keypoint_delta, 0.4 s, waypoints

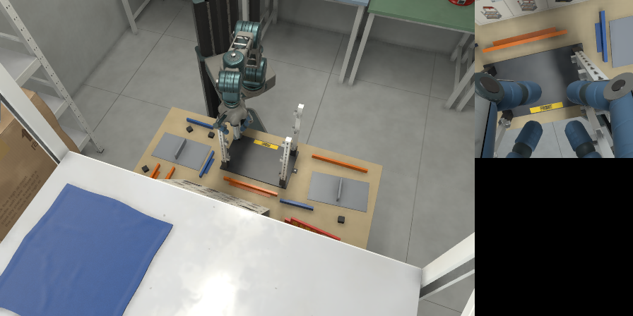R -60 1128 837, 0 100 1, -20 -1 98, 42, tips 0 -30 158, 30 0 158, 0 30 158, -31 0 158. Base. Camera 1481, -4 85 53, 100 4 0

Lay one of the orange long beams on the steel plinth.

R540635469510500494493502498t500500500i500500500m500500500r500500500 B500500500
